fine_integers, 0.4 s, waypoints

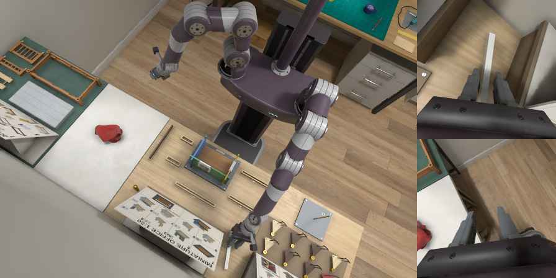R 170 -537 214, -17 -51 -85, -95 32 -1, 43. L 680 207 43, 61 -7 -79, 28 -91 30, 30. Base. Camera 785 0 1329, -37 -11 -92, -49 87 9
16987,-53651,21444,15452,-21560,4528,4312,67993,20658,4282,27456,5422,9050,3012,0,0,0

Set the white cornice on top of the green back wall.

16999,-53661,21435,15450,-21558,4524,4368,69295,20216,2607,27473,5637,9052,3012,1,-2,-1
